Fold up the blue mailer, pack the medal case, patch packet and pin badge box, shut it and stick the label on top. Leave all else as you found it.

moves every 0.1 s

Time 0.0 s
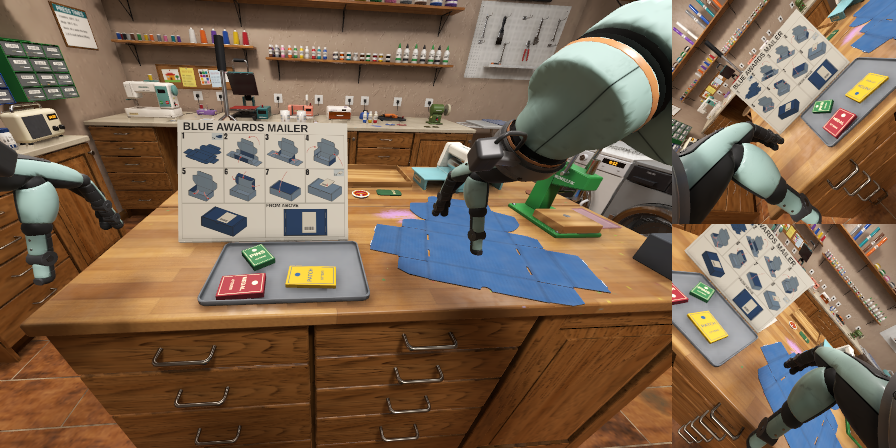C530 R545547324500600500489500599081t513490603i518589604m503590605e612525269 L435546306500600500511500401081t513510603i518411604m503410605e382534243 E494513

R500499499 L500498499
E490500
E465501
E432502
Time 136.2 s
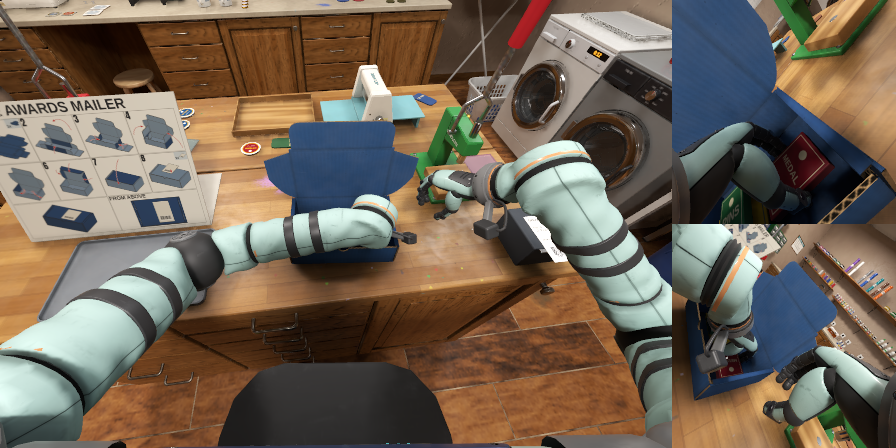C554 R548598326493599511444486582026t513520604i518559605m504559605e613597265 L519631334500600500503500400051t513495604i517432605m503431605e446593294 E499549

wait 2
Lt500491500i500506500m500503500
Lt501500500i500501500m500501500
Lt500501500i500499500m500499500
Lt500501500i500498500m500498500
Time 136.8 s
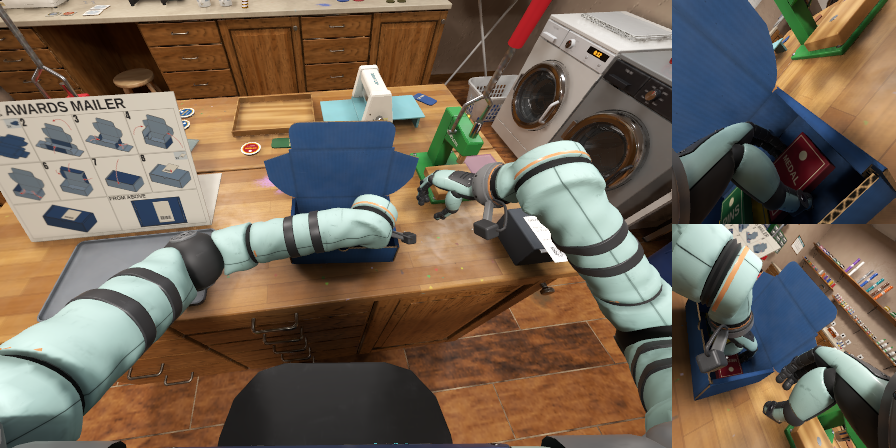C554 R548598326493599511444486582026t513520604i518559605m504559605e613597265 L519631334500600500503500400054t513497604i517431606m503430606e446593294 E499549

Lt500501500i500498500m500497500
Lt500502500i500497500m500497500
Lt500504500i500494500m500494500
Lt500502500
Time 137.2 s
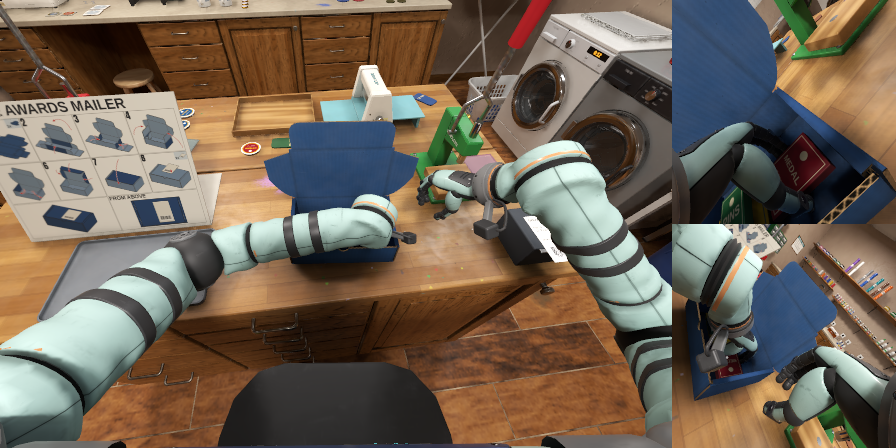C554 R548598326493599511444486582026t513520604i518559605m504559605e613597265 L519631334500600500503500400062t513500604i518426606m503426606e446593294 E499549

Lt500499500
hold
L499487499e500494504
L499467498e501488508
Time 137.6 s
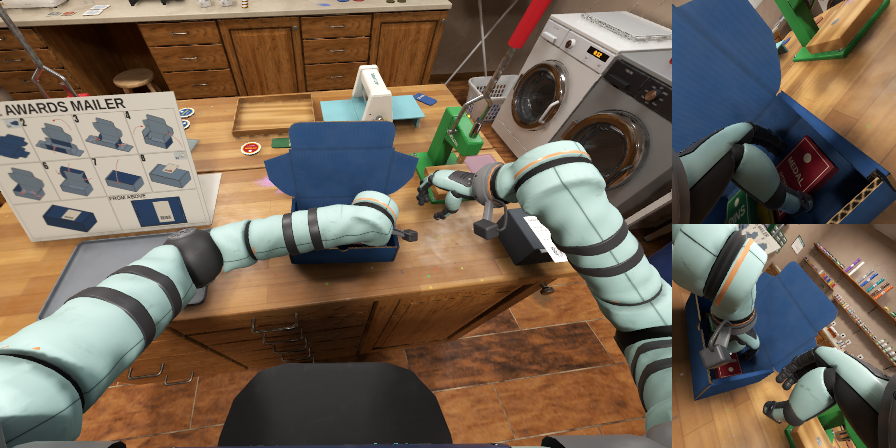C554 R548598326493599511444486582026t513520604i518559605m504559605e613596265 L519627333500600500503500400063t513499604i518424606m503423606e446592294 E499549

L497454498500502500500
L493453499500505500500
L487463499501509500500
L481478499501513500500
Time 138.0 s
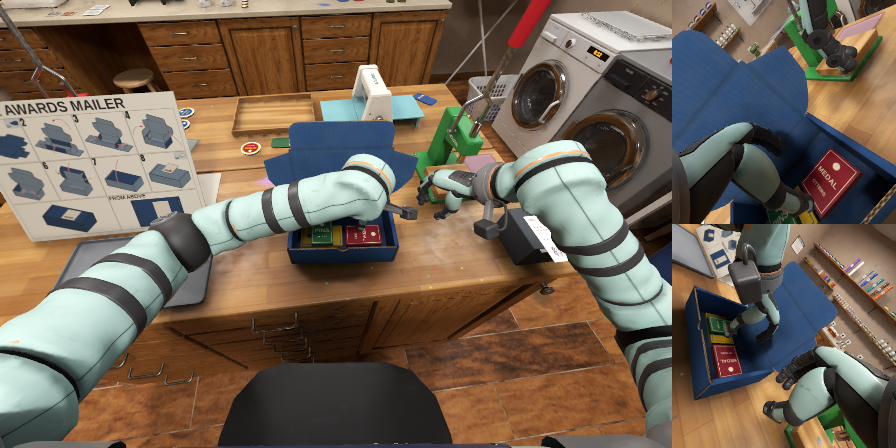C554 R547597326492599511444486582026t513520604i518559605m504559605e613596265 L515610333501600501493501400063t513499604i518424606m503423606e442586298 E499549

L478488499501516499500
L477493499501518499500
L477496499501517499500
L477497499501517499500
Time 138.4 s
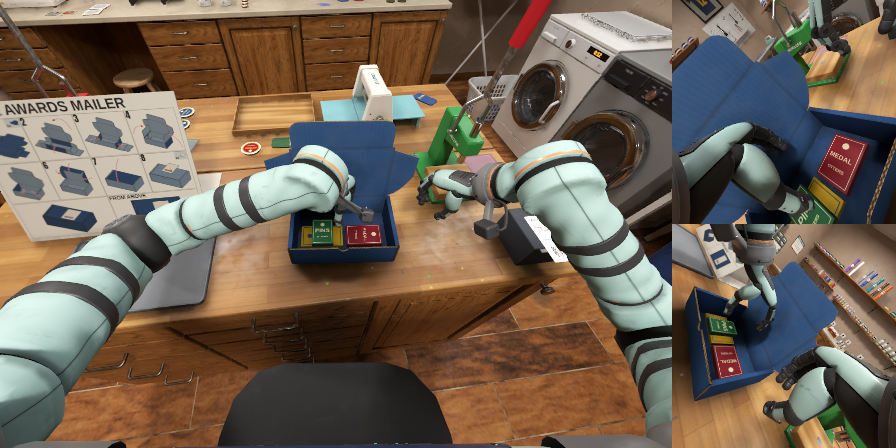C554 R548597326493599511444486582026t513520604i518559605m504559605e614596265 L505607333503600503467504406063t513499604i518424606m503423606e428585296 E499549

L477497499501517499500
L477496499501517499500
L477495499501517499500
L478496498501518499500
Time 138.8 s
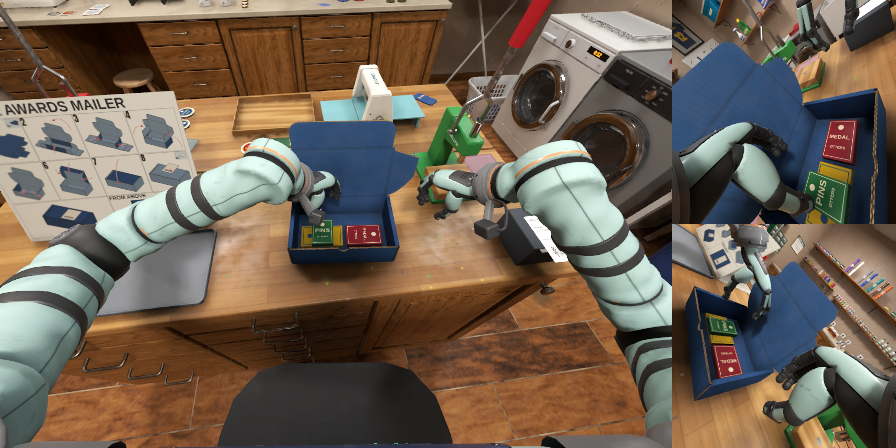C554 R548597326493599511444486582026t513520604i518559605m504559605e614596265 L496606333505600504443506418063t513499604i518424606m503423606e413585292 E499549

L478496499502518499500
L477496499502517499500
L477496499501517500500
L478496499501517500500
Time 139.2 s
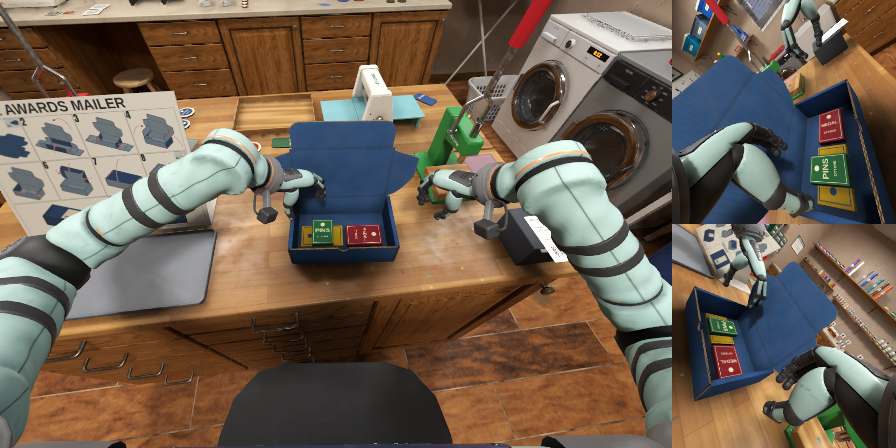C554 R548597326493599511444486582026t513520604i518559605m504559605e614596265 L486605333507600505423509436063t513499604i518424606m503423606e402583286 E499549

L477496499501517499500
L477496499501517499500
L483497499501513499500
L492498499501507500500
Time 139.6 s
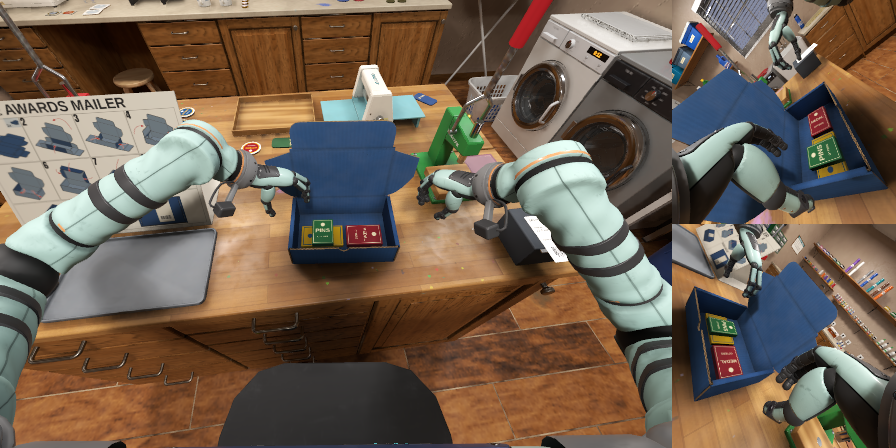C554 R548597326493599511444486582026t513520604i518559605m504559605e614596265 L478604333510599505412511454063t513499604i518424606m503423606e395581281 E499549

hold
hold
hold
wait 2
L501499499
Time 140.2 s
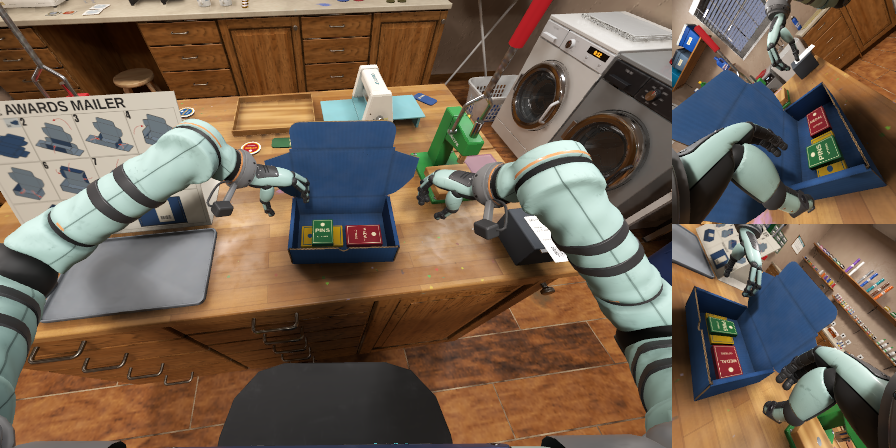C554 R548597326493599511444486582026t513520604i518559605m504559605e614596265 L478604333509599505411511455063t513499604i518424606m503423606e395581281 E499549

hold
hold
hold
B496499500
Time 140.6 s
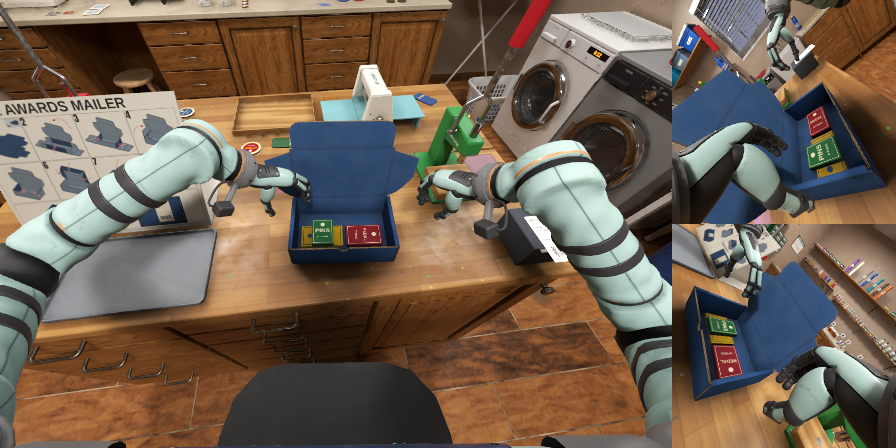C554 R548597326493599511444486582026t513520604i518559605m504559605e614596265 L478604333509599505411511455063t513499604i518424606m503423606e395581281 E499549

B484495502
L500497497 B470490504
B460488505
B459488504
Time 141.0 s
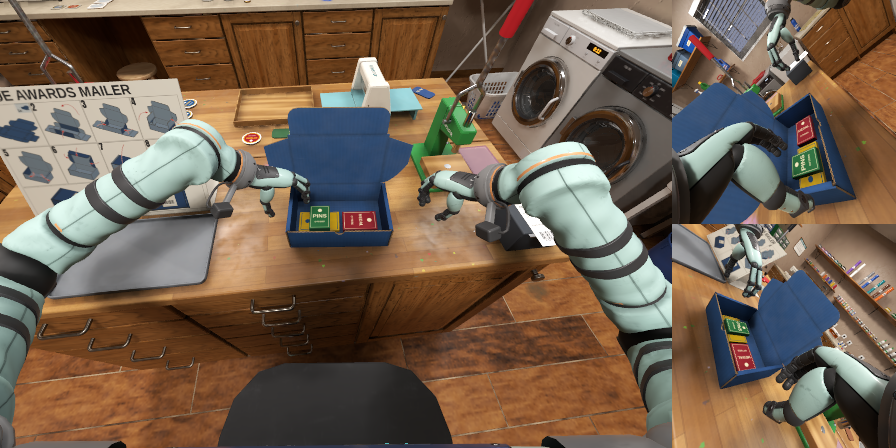C554 R548597324493599512444486582026t513520604i518559605m504559605e614596265 L478604332509599505411511455063t513499604i518424606m503423606e394581282 E499549

B466489503
B479493502
hold
hold
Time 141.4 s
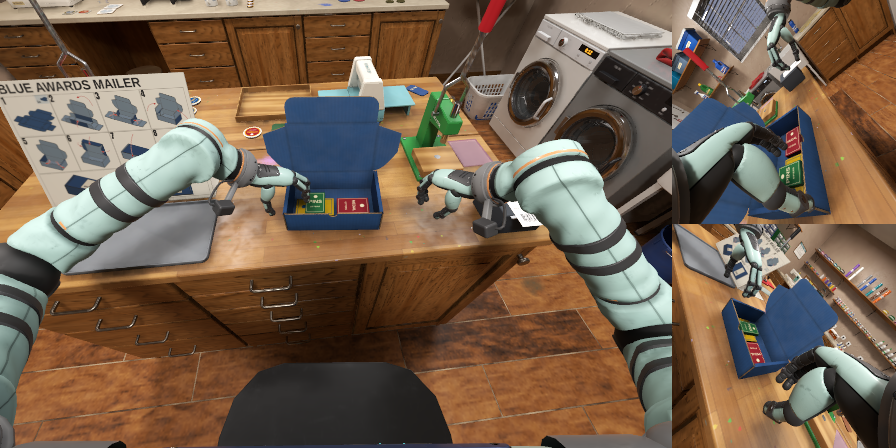C554 R547597327492599512444486582026t513520604i518559605m504559605e613597267 L478604334509599506411511455063t513499604i518424606m503423606e394581283 E499549

hold
hold
hold
hold
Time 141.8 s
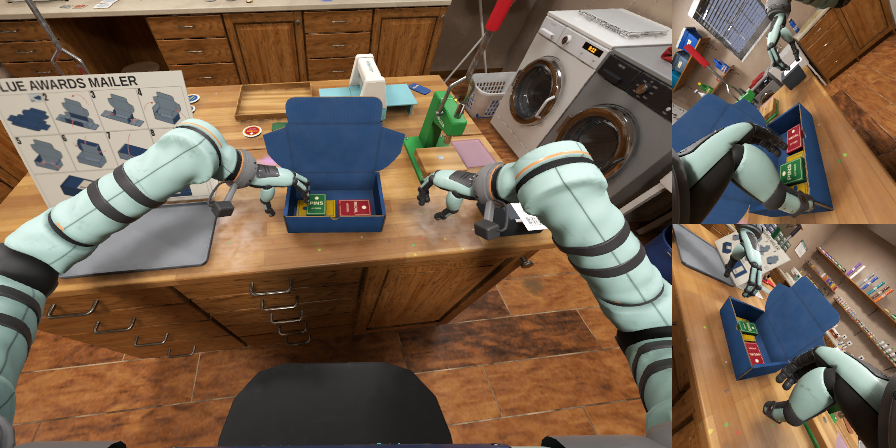C554 R548597325493599512444486582026t513520604i518559605m504559605e614596265 L478604333509599505411511455063t513499604i518424606m503423606e395581281 E499549

hold
hold
hold
hold
